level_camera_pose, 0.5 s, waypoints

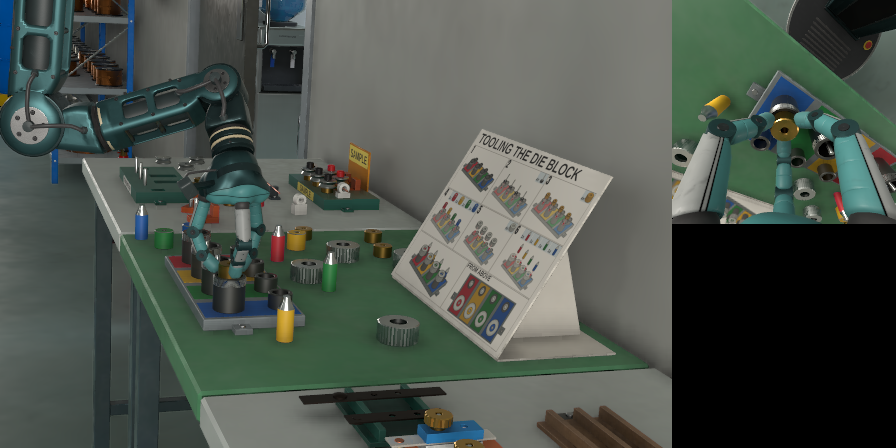R -123 412 1465, 0 100 0, -39 0 92, 27, tips 0 -21 152, 20 11 152, -19 11 152. Base. Camera 1296, 1 23 97, 100 -6 0
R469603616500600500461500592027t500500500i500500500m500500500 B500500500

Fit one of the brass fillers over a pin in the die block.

R469604616500600500462500592013t500503499i496498498m505498498
